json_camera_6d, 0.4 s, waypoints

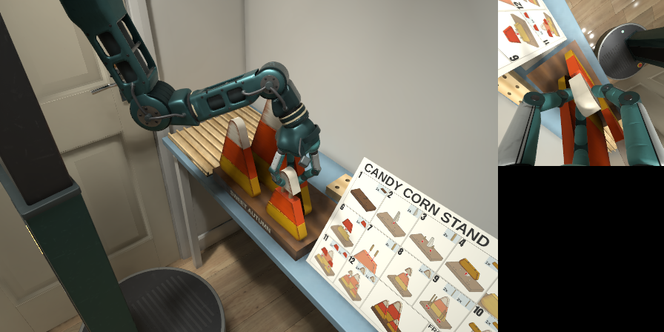R 101 25 876, -4 76 65, -89 -32 33, 25, tips 0 -19 150, 24 14 153, -14 8 149. Base. Camera 780, -2 -78 -63
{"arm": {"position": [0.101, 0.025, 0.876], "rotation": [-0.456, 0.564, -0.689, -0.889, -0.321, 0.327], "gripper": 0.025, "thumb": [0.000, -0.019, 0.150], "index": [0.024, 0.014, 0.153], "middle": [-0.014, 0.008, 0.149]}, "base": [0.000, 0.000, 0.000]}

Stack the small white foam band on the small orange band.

{"arm": {"position": [0.102, 0.025, 0.878], "rotation": [-0.457, 0.564, -0.688, -0.889, -0.315, 0.332], "gripper": 0.011, "thumb": [0.000, -0.017, 0.149], "index": [0.011, 0.007, 0.147], "middle": [-0.011, 0.006, 0.147]}, "base": [0.000, 0.000, 0.001]}
